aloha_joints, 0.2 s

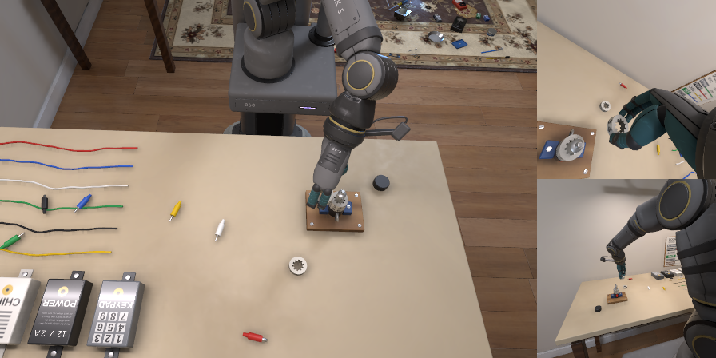R joints -30 13 -7 100 -37 48 73, 518 115 138, 0 0 -100, 87 -49 0, 28, tips 13 15 104, 20 55 105, 5 55 106. Torso joints 470. Base. Camera 786 17 677, -48 0 -88, -4 100 2
[-0.517, 0.231, -0.125, 1.752, -0.651, 0.840, 1.276, 0.35, 0.013, 0.015, 0.104, 0.020, 0.055, 0.105, 0.005, 0.055, 0.106, 0.470, 0.000, 0.000, 0.000]

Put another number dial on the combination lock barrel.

[-0.618, 0.252, -0.096, 1.722, -0.682, 0.988, 1.467, 0.16, 0.013, 0.030, 0.101, 0.019, 0.050, 0.103, 0.005, 0.047, 0.103, 0.470, 0.000, 0.000, 0.000]
